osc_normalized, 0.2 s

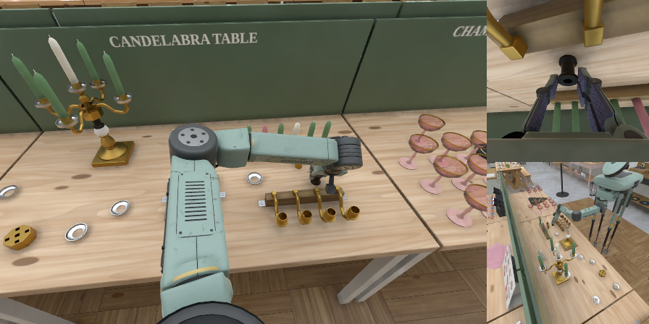R 627 -467 782, 47 -25 -85, 47 89 0, 34. Base. Camera 232 -30 1353, 67 -26 -70, -36 -93 0

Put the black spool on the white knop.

[0.000, 0.000, 0.000, 0.000, 0.000, 0.000, 0.57, 0.000, 0.000, 0.000]
